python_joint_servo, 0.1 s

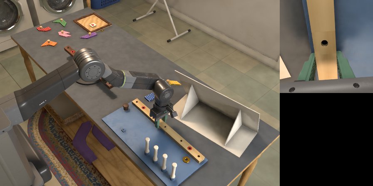R joints 102 81 35 0 64 -102, -159 -689 24, 0 0 -100, 1 100 0, 36. Torso joints 541. Camera -813 -10 1128, 56 -46 -69, -64 -77 0
arm.servo_j([1.787, 1.420, 0.614, -0.003, 1.109, -1.777])
arm.gripper.move(0.036)
torso.move(0.541)

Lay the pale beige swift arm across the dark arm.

arm.servo_j([1.787, 1.408, 0.623, -0.001, 1.111, -1.779])
arm.gripper.move(0.026)
